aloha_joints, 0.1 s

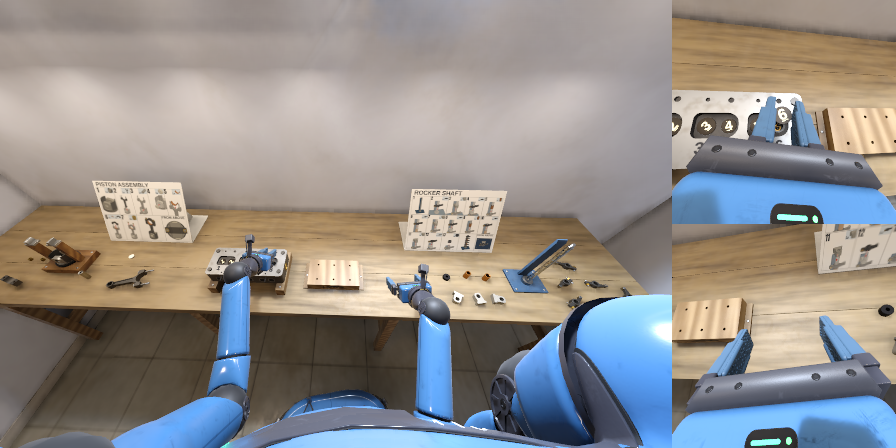R joints 22 -20 121 18 -54 157, 461 -308 168, 76 -4 -65, -5 -100 0, 94. L joints 2 7 93 21 -52 153, 649 173 175, 75 -25 -61, -33 -94 -1, 24. Torso joints 801. Base. Camera 108 -11 906, 66 -10 -74, -15 -99 0
[0.034, 0.128, 1.628, 0.363, -0.908, 2.673, 0.26, 0.377, -0.356, 2.109, 0.307, -0.941, 2.740, 1.00, 0.801, 0.000, 0.000, 0.000]

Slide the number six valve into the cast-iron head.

[0.034, 0.123, 1.573, 0.380, -0.853, 2.645, 0.16, 0.377, -0.356, 2.109, 0.307, -0.941, 2.740, 1.00, 0.801, 0.000, 0.000, -0.001]
